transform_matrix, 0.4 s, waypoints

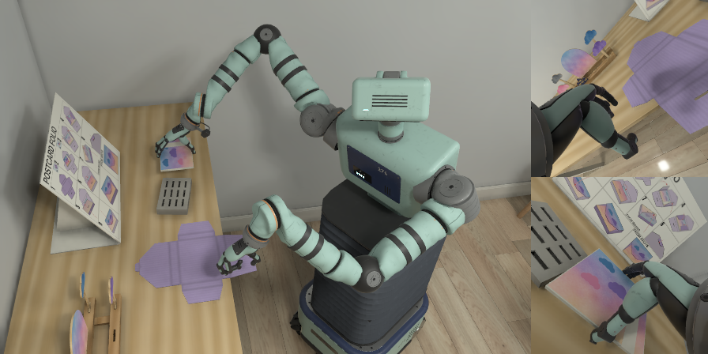R 434 -572 857, 2 -2 -100, 84 -53 3, 81, tips 13 -19 99, 18 96 101, 3 95 102. L 605 -45 900, -13 6 -99, -91 40 14, 39, tips 13 -4 97, 12 -75 97, 5 -36 63. Base. Camera 1108 555 1911, -52 -54 -67, -73 68 3
right matrix: 0.535 0.844 0.021 0.434 0.845 -0.535 -0.021 -0.572 -0.007 0.029 -1.000 0.857; gripper: 0.081; thumb: 0.013 -0.019 0.099; index: 0.018 0.096 0.101; middle: 0.003 0.095 0.102
left matrix: -0.405 -0.905 -0.129 0.605 -0.914 0.401 0.057 -0.045 0.000 0.141 -0.990 0.900; gripper: 0.039; thumb: 0.013 -0.004 0.097; index: 0.012 -0.075 0.097; middle: 0.005 -0.036 0.063
base: 0.000 0.000 0.000

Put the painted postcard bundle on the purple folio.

right matrix: 0.534 0.845 0.021 0.476 0.846 -0.534 -0.019 -0.489 -0.004 0.028 -1.000 0.857; thumb: 0.011 -0.013 0.101; index: 0.017 0.090 0.103; middle: 0.003 0.091 0.103
left matrix: -0.405 -0.905 -0.131 0.605 -0.914 0.401 0.057 -0.046 0.001 0.142 -0.990 0.900; thumb: 0.012 -0.004 0.096; middle: 0.005 -0.037 0.063
